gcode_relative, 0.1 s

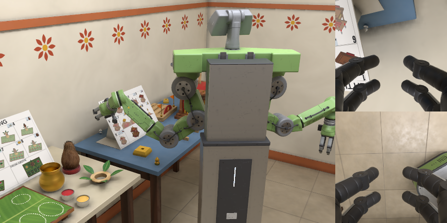R 181 -564 68, 0 0 -100, -84 54 0, 30, tips 19 -23 147, 18 23 147, -18 23 146, -18 -23 146. L 313 630 232, 66 48 -57, -59 81 0, 30, tips 19 23 147, 18 -23 146, -18 -23 146, -18 22 146. Base. Camera -1466 321 895, 94 -3 -34, -3 -100 0

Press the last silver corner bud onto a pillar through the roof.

T1 G91 G1 X-0.3 Y0.0 Z-9.0 A0.0 B0.0 C0.0 S29.9
T2 G91 G1 X-0.7 Y0.0 Z-8.9
